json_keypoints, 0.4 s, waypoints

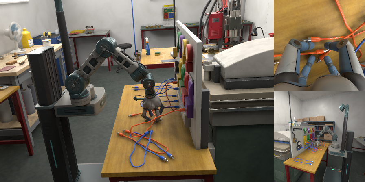R 498 -107 824, 7 24 -97, 87 47 18, 48, tips 0 -33 157, 33 0 157, 0 34 157, -32 0 158. Base. Camera 523 -1462 1522, -8 93 -36, 100 6 -7
{"arm": {"points": [489.6, -136.3, 940.4, 469.1, -122.9, 818.1, 527.8, -91.5, 830.5], "thumb": [0.0, -32.9, 157.3], "index": [32.7, 0.0, 157.4], "middle": [0.0, 33.8, 157.5], "ring": [-32.5, 0.0, 157.6]}, "base": [0.0, 0.0, 0.000]}

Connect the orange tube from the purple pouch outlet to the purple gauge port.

{"arm": {"points": [470.4, -142.5, 938.6, 447.7, -116.4, 816.7, 517.5, -80.9, 838.4], "thumb": [0.0, -42.0, 157.0], "index": [40.0, 0.0, 157.4], "middle": [0.0, 39.8, 157.5], "ring": [-41.5, 0.0, 157.4]}}
